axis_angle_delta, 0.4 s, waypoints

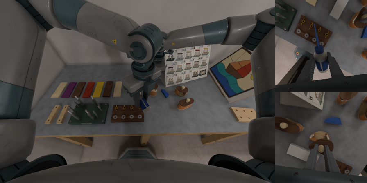R 568 -105 129, -1 -1 -100, -95 -32 1, 20. L 355 -16 219, 0 0 -100, 62 -79 0, 37. Base. Head 0 52. Camera 132 0 579, 62 0 -79, 0 -100 0

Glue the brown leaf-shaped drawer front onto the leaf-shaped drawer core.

right position: 0.7 1.3 -0.5; rotation: 0.00 -0.07 -1.00 6.0; gripper: 0.0
left position: 0.0 0.0 0.0; gripper: 2.7
base: 0.0 0.0 0.0
